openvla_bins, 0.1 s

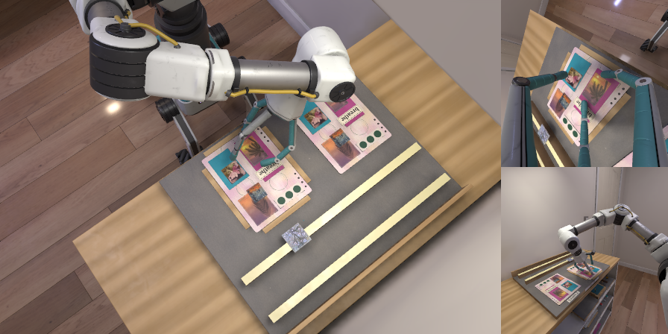R -7 -36 1010, -48 59 64, 64 -26 72, 77, tips 0 -45 199, 39 22 199, -39 22 200. Base. Camera 997, 0 -31 -95

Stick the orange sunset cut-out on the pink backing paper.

128 127 126 128 128 128 117 128 129 128 127 128 128 129 127 128 128 128 128
